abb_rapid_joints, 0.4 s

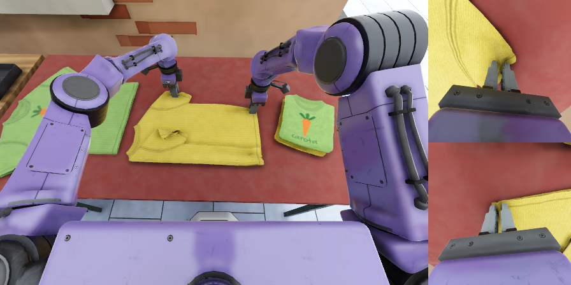R joints 123 -10 3 78 18 -52 -68, 578 -159 14, 0 0 -100, -100 2 0, 13. L joints 93 11 56 39 -37 -86 -43, 667 172 15, 1 0 -100, 100 -2 1, 13. Torso joints 691. Base. Head 0 62. Camera 112 0 588, 47 0 -88, 0 -100 0
T_ROB_R: MoveAbsJ [123.3,-10.1,3.1,78.0,17.9,-52.2,-67.9], vmax, fine, tool0;
T_ROB_R: g_MoveTo 12.9;
T_ROB_L: MoveAbsJ [93.4,10.5,56.5,39.1,-36.5,-86.1,-43.0], vmax, fine, tool0;
T_ROB_L: g_MoveTo 13.3;
Set_torso [690.9];
Set_base [0.0,0.0,0.0];
Set_head [0.1,61.9];

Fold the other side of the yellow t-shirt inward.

T_ROB_R: MoveAbsJ [122.9,-10.1,3.0,77.7,17.8,-52.0,-67.9], vmax, fine, tool0;
T_ROB_R: g_MoveTo 3.4;
T_ROB_L: MoveAbsJ [92.6,9.9,56.6,37.5,-36.0,-86.8,-43.5], vmax, fine, tool0;
T_ROB_L: g_MoveTo 4.1;
Set_head [0.0,61.9];
